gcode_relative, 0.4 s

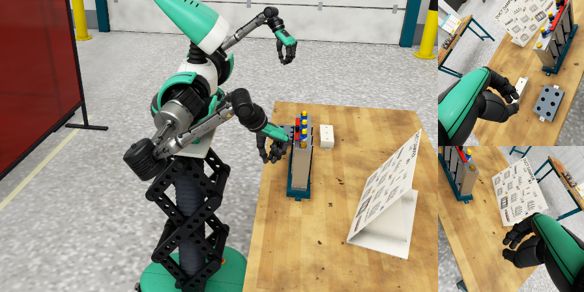R 312 -429 352, -2 0 -100, 82 58 -2, 4, tips 16 37 124, 24 57 126, 6 57 125, -10 40 66, -21 39 59. L 315 429 357, -1 0 -100, -82 58 1, 4, tips 15 -38 124, 24 -56 125, 6 -57 125, -10 -41 66, -21 -39 59. Base. Camera 359 -1555 1012, -15 86 -49, 99 17 0

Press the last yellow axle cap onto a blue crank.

M2
